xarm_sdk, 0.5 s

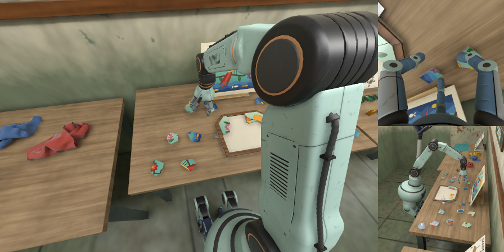R 503 44 52, 4 -2 -100, 90 43 3, 72, tips 0 -44 147, 38 22 147, -38 22 147. Base. Head -10 55. Camera 50 197 561, 57 -10 -82, -17 -98 0
arm.set_servo_cartesian([502.7, 43.9, 52.5, 178.5, 1.9, 115.3])
arm.set_gripper_position(430)
arm.move_thumb(0.0, -44.3, 146.8)
arm.move_index(38.1, 21.7, 146.5)
arm.move_middle(-38.0, 21.7, 146.9)
base.move(0.0, 0.0, 0.0)
head.move(-10.1, 54.9)

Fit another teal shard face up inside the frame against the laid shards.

arm.set_servo_cartesian([544.3, 100.4, 35.7, 180.2, 0.1, 89.3])
arm.set_gripper_position(433)
arm.move_thumb(0.0, -44.5, 146.8)
arm.move_index(38.4, 21.8, 146.6)
arm.move_middle(-38.4, 21.8, 147.0)
head.move(-10.0, 55.0)
